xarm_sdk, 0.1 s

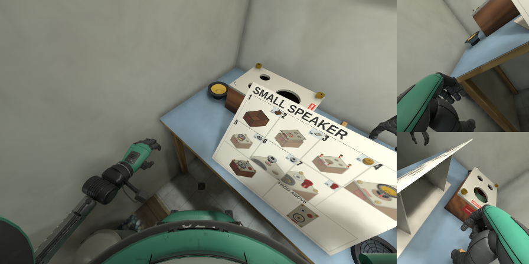R 312 -495 194, -1 0 -100, 70 71 0, 24, tips 15 19 124, 15 74 125, 6 43 74, -10 40 66, -21 39 59. L 369 166 -6, 39 -15 -91, -84 35 -41, 46, tips 15 -17 124, 21 -77 125, 4 -77 125, -13 -77 121, -27 -79 109. Base. Head 0 50. Camera 122 -10 527, 56 1 -83, 0 -100 -1
right.set_servo_cartesian([311.9, -495.3, 194.5, -179.8, -0.3, 135.3])
right.set_gripper_position(216)
right.move_thumb(14.8, 19.4, 123.9)
right.move_index(15.1, 74.5, 125.4)
right.move_middle(6.5, 43.1, 73.8)
right.move_ring(-9.6, 40.1, 65.7)
right.move_little(-21.4, 38.7, 59.3)
left.set_servo_cartesian([369.1, 165.8, -5.6, -155.6, 0.6, -112.2])
left.set_gripper_position(403)
left.move_thumb(15.2, -16.8, 124.2)
left.move_index(21.1, -77.3, 124.9)
left.move_middle(3.9, -77.2, 125.5)
left.move_ring(-12.6, -77.2, 121.5)
left.move_little(-27.3, -79.3, 109.4)
base.move(0.0, 0.0, 0.0)
head.move(-0.1, 50.0)

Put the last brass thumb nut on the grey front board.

right.set_servo_cartesian([282.9, -521.6, 186.6, -179.8, -0.4, 132.8])
right.move_thumb(14.6, 18.8, 124.0)
right.move_index(15.1, 74.4, 125.4)
right.move_middle(6.5, 43.1, 73.9)
right.move_ring(-9.7, 40.0, 65.7)
right.move_little(-21.0, 38.8, 59.2)
left.set_servo_cartesian([369.0, 165.7, -5.9, -155.6, 0.6, -112.1])
left.set_gripper_position(406)
left.move_thumb(15.2, -16.6, 124.2)
left.move_index(21.2, -78.0, 125.7)
left.move_middle(4.4, -77.6, 125.4)
left.move_ring(-12.6, -77.3, 121.4)
left.move_little(-27.8, -79.0, 109.0)
